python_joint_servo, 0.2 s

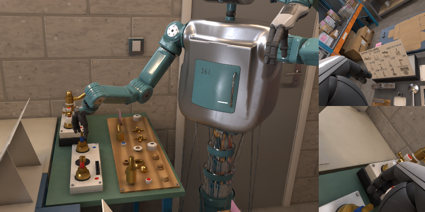R joints 28 20 -7 84 -17 -112 93, 455 -432 105, 1 0 -100, -20 -98 0, 54, tips 13 12 124, 21 80 126, 4 81 126. L joints 101 65 -49 116 86 -108 46, 401 318 531, 0 0 -100, -100 0 0, 96, tips 15 12 123, 21 -106 124, 4 -106 125. Torso joints 405. Base. Camera 1289 598 696, -75 -56 -34, -61 79 3
right.servo_j([0.482, 0.341, -0.120, 1.467, -0.302, -1.958, 1.625])
right.gripper.move(0.054)
right.move_thumb(0.013, 0.012, 0.124)
right.move_index(0.021, 0.080, 0.126)
right.move_middle(0.004, 0.081, 0.126)
left.servo_j([1.770, 1.139, -0.853, 2.032, 1.495, -1.885, 0.807])
left.gripper.move(0.096)
left.move_thumb(0.015, 0.012, 0.123)
left.move_index(0.021, -0.106, 0.124)
left.move_middle(0.004, -0.106, 0.125)
torso.move(0.405)
base.move(0.000, 0.000, 0.000)

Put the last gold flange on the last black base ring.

right.servo_j([0.446, 0.249, -0.025, 1.627, -0.446, -1.985, 1.399])
right.gripper.move(0.060)
right.move_thumb(0.014, 0.008, 0.125)
right.move_index(0.021, 0.084, 0.125)
right.move_middle(0.004, 0.084, 0.126)
left.servo_j([1.771, 1.141, -0.852, 2.032, 1.497, -1.885, 0.806])
